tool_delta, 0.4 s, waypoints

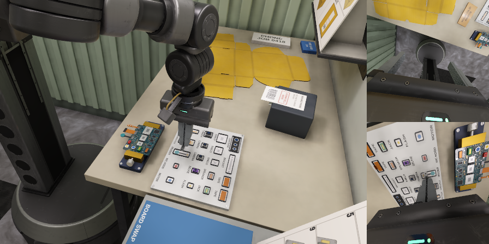R 21 482 496, -1 100 0, -96 -1 29, 2. L -88 221 885, 0 100 0, -21 0 -98, 110. Base. Camera 530, 2 65 76, 100 -4 0

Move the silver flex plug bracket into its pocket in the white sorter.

R503411511501500500498 L500500501 B500500500
